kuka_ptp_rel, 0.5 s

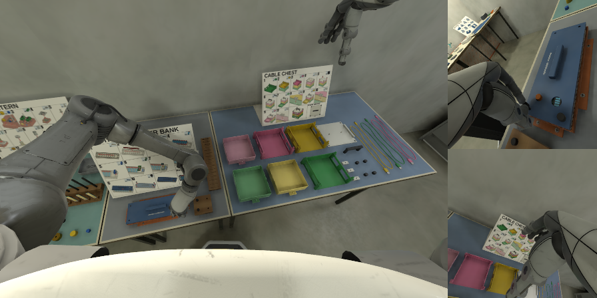R joints 69 72 -35 99 -107 89 -142, 630 -294 554, 0 0 -100, 100 0 0, 104, tips 9 -10 133, 25 112 135, 6 113 135, -11 113 131. L joints 66 33 -114 93 -85 72 38, 324 177 45, -2 1 -100, 84 -55 -2, 0, tips 18 -41 122, 19 -61 123, 7 -47 73, -11 -44 65. Torso joints 876. Base. Camera 128 -1 784, 57 1 -82, 1 -100 0

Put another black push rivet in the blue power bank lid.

R: PTP_REL {A1 0.11, A2 -0.25, A3 -0.14, A4 -0.36, A5 -0.13, A6 0.00, A7 -0.16}
L: PTP_REL {A1 -1.35, A2 -1.00, A3 -0.24, A4 -2.60, A5 -0.33, A6 -0.45, A7 -1.32}
L: SET_thumb({thumb_x 1.1, thumb_y -0.2, thumb_z -0.2})
